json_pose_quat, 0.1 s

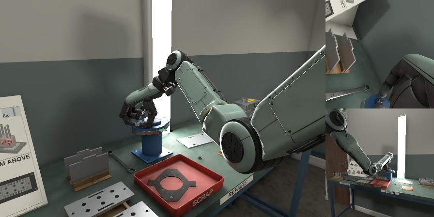R 737 157 124, 14 3 -99, 47 88 9, 4, tips 23 40 128, 24 73 131, 8 53 89, -13 49 80. Base. Camera 54 292 396, 91 -30 -28, -32 -95 0
{"arm": {"position": [0.737, 0.157, 0.124], "rotation": [0.065, 0.244, 0.967, 0.032], "gripper": 0.004, "thumb": [0.023, 0.040, 0.128], "index": [0.024, 0.073, 0.131], "middle": [0.008, 0.053, 0.089], "ring": [-0.013, 0.049, 0.080]}, "base": [0.000, 0.000, 0.000]}

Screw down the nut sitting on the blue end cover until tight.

{"arm": {"position": [0.737, 0.158, 0.124], "rotation": [0.062, 0.244, 0.967, 0.034], "thumb": [0.022, 0.040, 0.129]}}
